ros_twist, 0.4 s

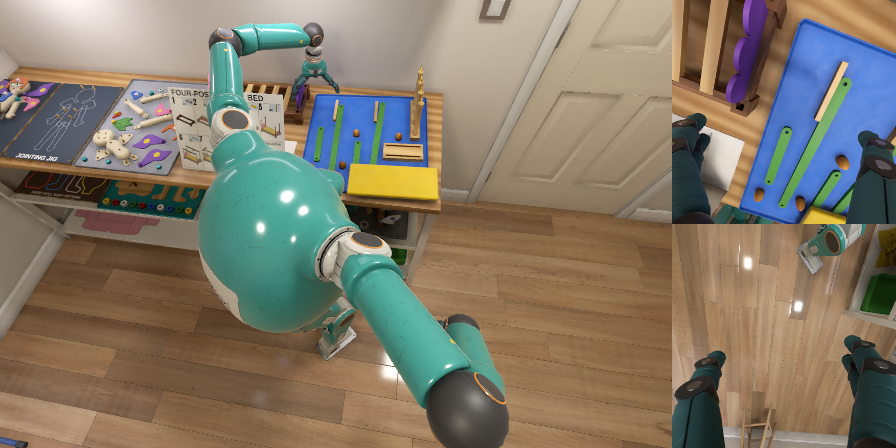R 112 -456 64, 1 1 -100, 64 77 1, 126, tips 0 -75 146, 12 74 147, -12 74 147. L 476 486 136, -5 5 -100, 85 -52 -7, 126, tips 0 88 138, 12 -87 139, -12 -87 138. Base. Camera -161 -440 1024, 30 41 -86, 75 -66 -5

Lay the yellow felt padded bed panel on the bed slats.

right_twist: {linear: {x: 0.000, y: 0.000, z: 0.000}, angular: {x: 0.00, y: 0.00, z: 0.00}}
right_gripper: {position: 0.126}
right_thumb: {thumb_x: 0.000, thumb_y: 0.000, thumb_z: 0.000}
right_index: {index_x: 0.000, index_y: 0.000, index_z: 0.000}
right_middle: {middle_x: 0.000, middle_y: 0.000, middle_z: 0.000}
left_twist: {linear: {x: -0.013, y: -0.283, z: -0.001}, angular: {x: 0.00, y: -0.04, z: 0.83}}
left_gripper: {position: 0.126}
left_thumb: {thumb_x: 0.000, thumb_y: 0.000, thumb_z: 0.000}
left_index: {index_x: 0.000, index_y: 0.000, index_z: 0.000}
left_middle: {middle_x: 0.000, middle_y: 0.000, middle_z: 0.000}
cmd_vel: {linear: {x: 0.000, y: 0.000}, angular: {z: 0.000}}
